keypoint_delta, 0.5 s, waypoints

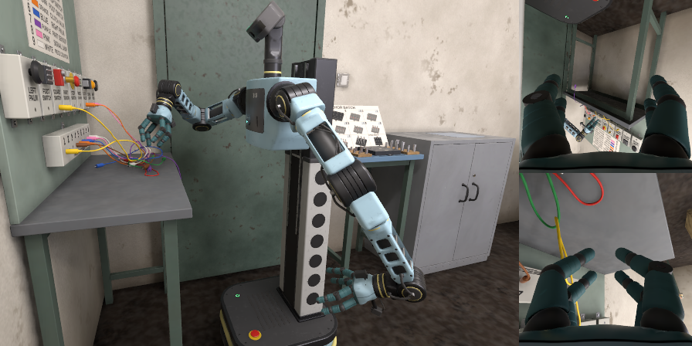R -380 148 1051, -18 83 -53, 95 0 -31, 26, tips 18 -21 131, 19 20 131, -19 21 131, -19 -21 131. L 212 526 753, -82 39 41, -40 12 -91, 112, tips 19 66 131, 19 -66 131, -19 -66 131, -19 66 131. Base. Camera 1101, 1 24 97, 100 -2 0

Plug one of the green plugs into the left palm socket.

R496570526517501491510500502i500499500m500500499r500501500 L500500500500501500500501500t500500500r500500500 B500500500
